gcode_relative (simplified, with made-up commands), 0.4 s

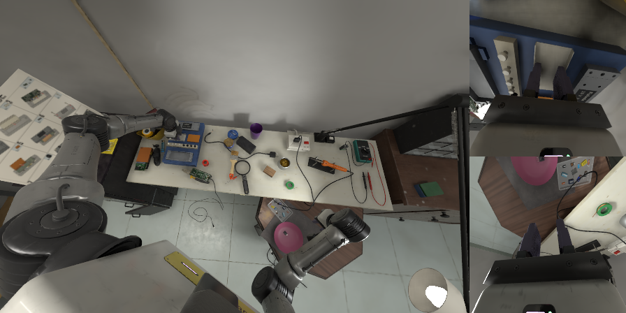R 384 -277 170, 0 0 -100, 34 94 0, 30. L 417 564 51, 0 0 -100, 90 43 0, 25. Base. Head 32 68. Camera 208 30 867, 32 20 -93, 53 -85 0

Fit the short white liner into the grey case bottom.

T2 G91 G1 X-10.4 Y-10.3 Z31.1 A-0.2 B0.4 C0.0 S28.0
